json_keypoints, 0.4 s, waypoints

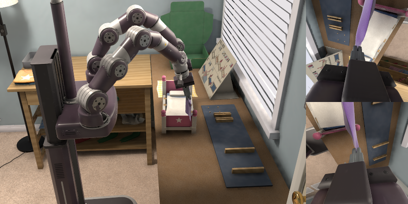R 514 67 1016, 25 -2 -97, 96 -8 25, 2. L 535 241 1015, 25 2 -97, -97 9 -24, 2. Base. Camera 221 -1442 1876, 6 86 -50, 100 -9 -2
{"right": {"points": [483.8, 69.7, 1132.3, 503.7, 68.2, 1013.5, 524.8, 66.4, 1019.1]}, "left": {"points": [505.4, 237.7, 1131.3, 524.3, 241.6, 1012.3, 545.5, 239.5, 1017.7]}, "base": [0.0, 0.0, 0.000]}

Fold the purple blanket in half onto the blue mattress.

{"right": {"points": [483.8, 69.9, 1132.2, 504.1, 68.4, 1013.5, 524.5, 66.7, 1018.9]}, "left": {"points": [505.4, 238.0, 1131.1, 524.8, 241.8, 1012.3, 545.3, 239.8, 1017.5]}, "base": [-4.2, 90.4, -0.001]}
